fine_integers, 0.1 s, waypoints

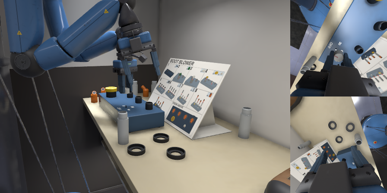R 381 -281 240, 26 -5 -96, -94 22 -27, 78. L 376 -47 149, 1 1 -100, 87 49 1, 31. Base. Camera 182 -898 330, 30 92 -24, 95 -31 1
38062,-28107,24001,-18292,23121,-3016,7845,37591,-4692,14912,15835,27105,154,3065,0,0,0

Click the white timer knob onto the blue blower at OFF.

38741,-27919,23776,-18305,23222,-2998,7845,38199,-4487,14648,15931,27087,45,1895,-821,108,-540
